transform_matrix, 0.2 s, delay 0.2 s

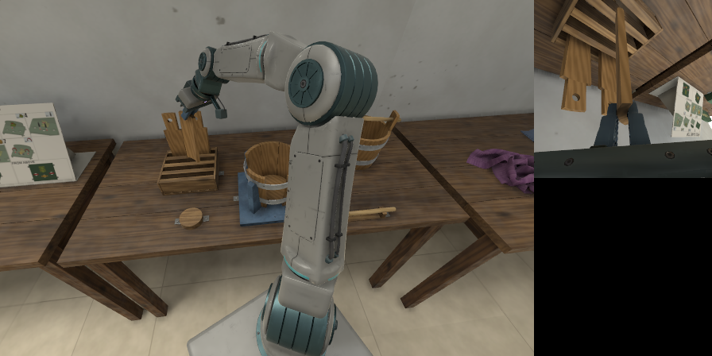R 674 -11 312, 56 35 -76, -39 91 13, 11. Base. Camera -7 108 677, 60 -36 -71, -52 -85 0
matrix: -0.733 -0.392 0.557 0.674 -0.224 0.911 0.346 -0.011 -0.643 0.128 -0.755 0.312; gripper: 0.011
base: 0.000 0.000 0.000

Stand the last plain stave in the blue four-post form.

matrix: -0.750 0.107 0.653 0.619 0.161 0.987 0.024 -0.043 -0.642 0.123 -0.757 0.346; gripper: 0.000
